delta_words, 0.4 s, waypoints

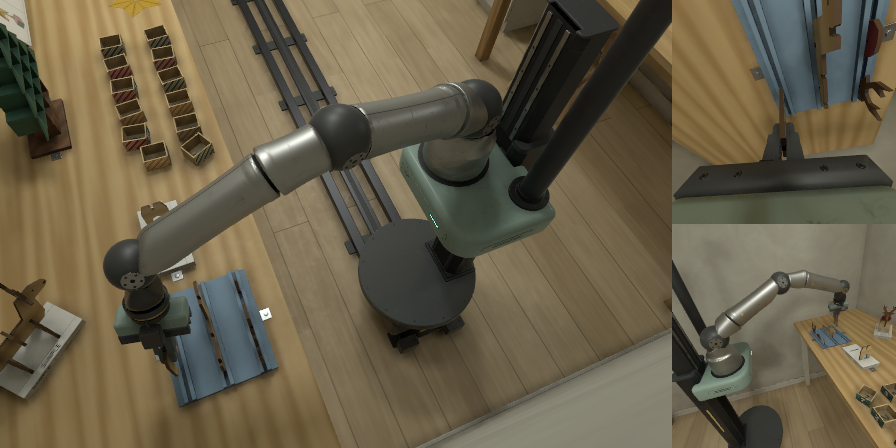R -272 877 216, 5 93 -36, 98 2 18, 6. Base. Camera 1816, 3 87 48, 100 -3 0

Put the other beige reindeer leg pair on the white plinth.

R left 25 up 25 away 85 cw 26 tipleft 2 close 6
